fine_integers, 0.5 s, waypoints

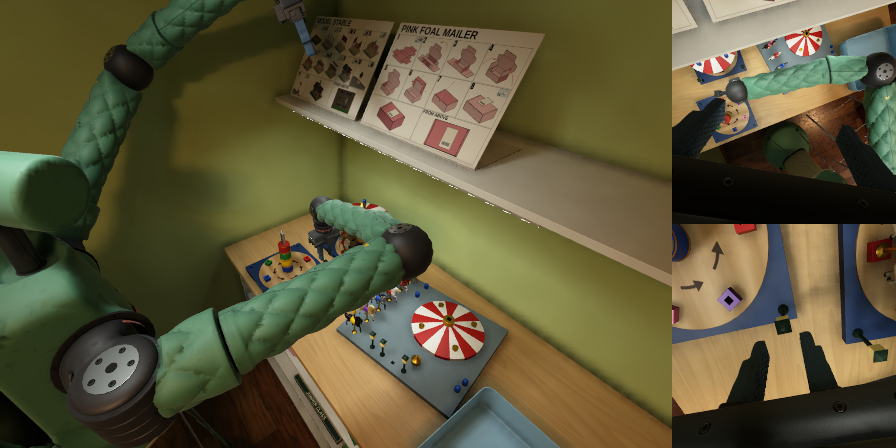R 792 19 126, 0 -1 -100, 98 -21 0, 32. L 741 -29 834, 12 -33 -94, -71 -69 15, 110. Base. Camera 89 -685 968, 60 55 -58, 66 -75 -4
79187,1904,12551,24415,19662,-14,3165,74084,-2867,83381,26451,-10725,3524,11000,0,0,0

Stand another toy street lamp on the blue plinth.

75260,-7618,16246,24064,20140,-26,3166,74021,-3080,83410,26454,-10729,3520,11000,3,4,-1
